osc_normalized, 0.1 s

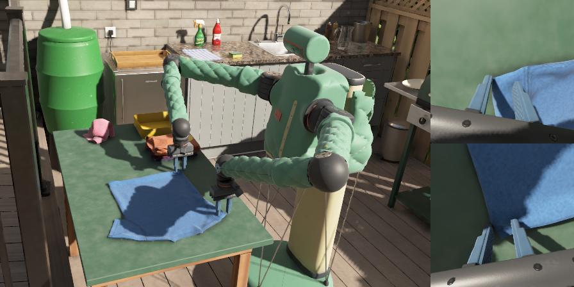R 569 -182 830, -1 0 -100, 100 0 -1, 29. L 525 201 830, -1 0 -100, 100 0 -1, 33. Base. Camera 1232 1521 1856, -40 -81 -44, -91 41 7

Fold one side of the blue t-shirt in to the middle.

[0.000, 0.000, -0.008, 0.000, 0.000, 0.000, 0.48, 0.001, 0.001, -0.007, 0.000, 0.000, 0.000, 0.40, 0.000, 0.000, 0.000]
